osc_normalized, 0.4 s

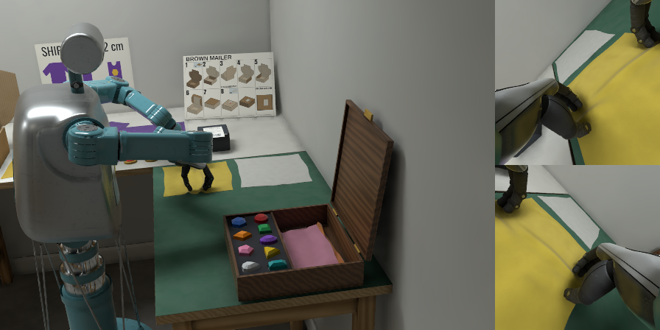R 423 21 15, 2 0 -100, 99 -17 2, 35, tips 14 21 124, 21 70 125, 4 72 125. L 458 211 15, 1 0 -100, -98 17 -1, 35, tips 15 -22 124, 21 -72 125, 4 -74 125. Base. Camera 35 -1761 899, 28 87 -41, 94 -33 -5

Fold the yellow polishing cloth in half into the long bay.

[0.000, 0.000, 0.000, 0.000, 0.000, 0.000, 0.72, 0.002, 0.043, -0.009, 0.001, -0.032, -0.007, 0.000, -0.032, 0.000, 0.000, 0.000, 0.000, 0.000, 0.000, 0.000, 0.79, 0.006, -0.069, -0.012, 0.001, 0.049, -0.006, 0.000, 0.033, -0.001, 0.000, 0.000, 0.000]
